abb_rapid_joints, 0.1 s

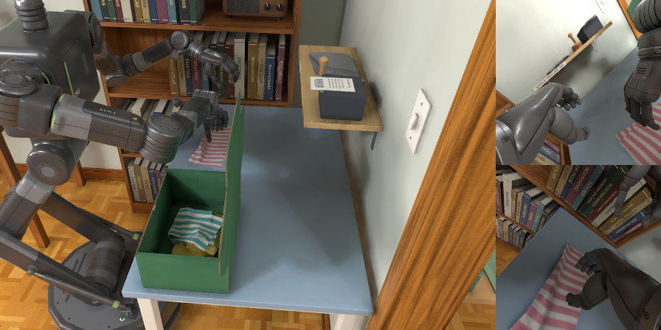R joints 69 -3 -94 73 71 -43 -2, 406 213 819, 0 2 -100, 18 98 2, 55, tips 15 12 124, 21 82 126, 4 82 125, -13 82 122, -27 85 109. L joints -3 41 20 116 69 -56 -22, 454 354 951, 43 -19 -88, -80 36 -47, 50, tips 15 -14 124, 21 -79 126, 4 -79 125, -13 -80 122, -28 -82 109. Torso joints 311. Base. Camera 526 -984 1623, 1 78 -62, 100 0 1
T_ROB_R: MoveAbsJ [69.4,-3.0,-94.1,72.5,70.8,-42.6,-2.1], vmax, fine, tool0;
T_ROB_R: g_MoveTo 55.4;
T_ROB_R: Set_thumb [14.7,11.9,124.2];
T_ROB_R: Set_index [21.0,82.2,125.6];
T_ROB_R: Set_middle [4.1,82.4,125.3];
T_ROB_R: Set_ring [-12.6,82.2,121.6];
T_ROB_R: Set_little [-27.4,84.9,108.9];
T_ROB_L: MoveAbsJ [-3.1,40.7,20.2,116.1,68.8,-56.3,-22.4], vmax, fine, tool0;
T_ROB_L: g_MoveTo 49.9;
T_ROB_L: Set_thumb [14.8,-14.4,124.2];
T_ROB_L: Set_index [21.1,-79.1,125.6];
T_ROB_L: Set_middle [3.8,-79.5,125.4];
T_ROB_L: Set_ring [-12.5,-80.1,121.9];
T_ROB_L: Set_little [-27.8,-81.7,109.3];
Set_torso [310.7];
Set_base [0.0,0.0,0.0];

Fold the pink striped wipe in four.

T_ROB_R: MoveAbsJ [68.9,-3.2,-94.2,71.9,70.6,-42.2,-2.5], vmax, fine, tool0;
T_ROB_R: g_MoveTo 57.6;
T_ROB_R: Set_thumb [14.7,9.9,124.2];
T_ROB_R: Set_index [21.0,83.2,125.6];
T_ROB_R: Set_middle [4.1,83.4,125.3];
T_ROB_R: Set_ring [-12.6,84.2,121.6];
T_ROB_R: Set_little [-27.4,85.9,108.9];
T_ROB_L: g_MoveTo 49.8;
T_ROB_L: Set_thumb [14.9,-14.2,124.3];
T_ROB_L: Set_index [21.0,-78.9,125.6];
T_ROB_L: Set_middle [3.8,-79.8,125.4];
T_ROB_L: Set_ring [-12.5,-80.3,122.0];
T_ROB_L: Set_little [-27.8,-81.9,109.3];
